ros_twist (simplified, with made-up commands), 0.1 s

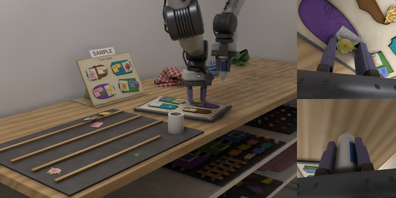R 93 -334 109, 0 0 -100, -92 -39 0, 31. L 89 -121 33, -3 1 -100, 73 68 -1, 35. Base. Camera -656 1204 441, 57 -78 -26, -81 -59 0

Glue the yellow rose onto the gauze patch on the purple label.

right_twist: {linear: {x: 0.000, y: 0.000, z: 0.000}, angular: {x: 0.00, y: 0.00, z: 0.00}}
right_gripper: {position: 0.028}
left_twist: {linear: {x: -0.001, y: 0.001, z: -0.018}, angular: {x: 0.00, y: 0.00, z: 0.00}}
left_gripper: {position: 0.033}
cmd_vel: {linear: {x: 0.000, y: 0.000}, angular: {z: 0.00}}
